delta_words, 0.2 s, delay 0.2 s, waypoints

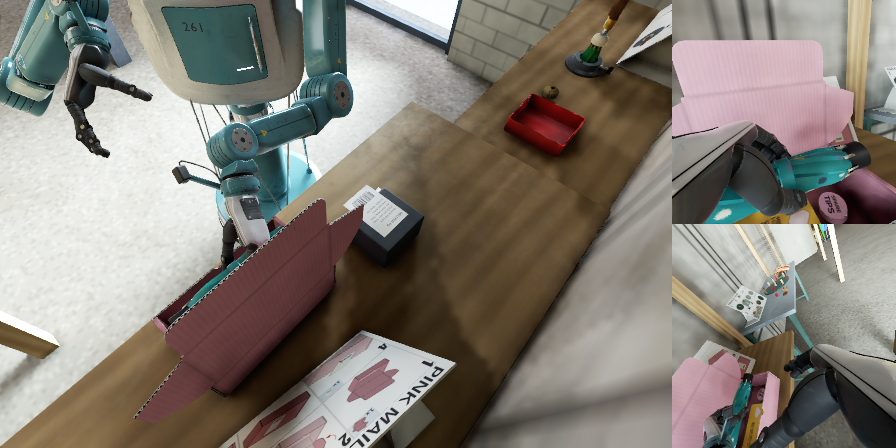R -357 441 477, 75 36 -55, -66 42 -62, 96, tips 15 -12 123, 21 106 124, 4 106 125. L -171 596 271, -29 77 -58, -72 23 66, 39, tips 15 -16 125, 22 -71 126, 4 -70 126. Base. Camera 1516, -1 85 53, 100 1 0

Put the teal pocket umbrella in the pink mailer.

R right 0 L right 13 down 58 near 11 cw 1 close 15t502473494i499517496m501510497 B500500500
